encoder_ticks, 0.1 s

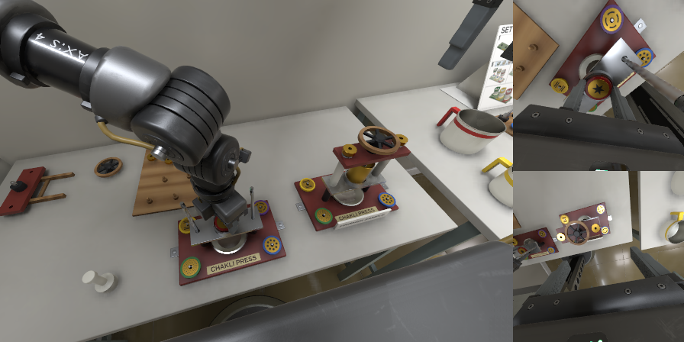R joints -1 146 20 108 -80 58 124, 357 -428 409, 0 0 -100, 0 -100 0, 110. L joints 117 -4 -104 125 -62 14 -22, 338 0 116, 0 0 -100, -87 -50 0, 46. Torso joints 667. Base. Camera 124 -19 538, 61 -15 -78, -24 -97 0
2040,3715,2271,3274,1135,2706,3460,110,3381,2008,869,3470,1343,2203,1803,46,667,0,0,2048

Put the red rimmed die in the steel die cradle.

2040,3715,2270,3274,1135,2706,3460,110,3381,2007,869,3470,1343,2203,1803,59,667,0,0,2048
